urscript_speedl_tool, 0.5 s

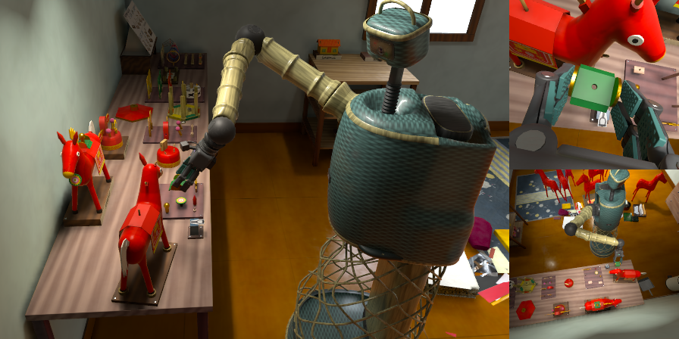R -205 858 1254, -57 82 1, 2 0 100, 60. Base. Camera 1153, 2 54 84, 100 -4 0

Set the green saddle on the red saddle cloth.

speedl(in_tool([0.115, -0.185, -0.021, -0.03, 0.00, 0.05]), a=5)
rq_move(123)
set_base([0.000, 0.000, 0.000])
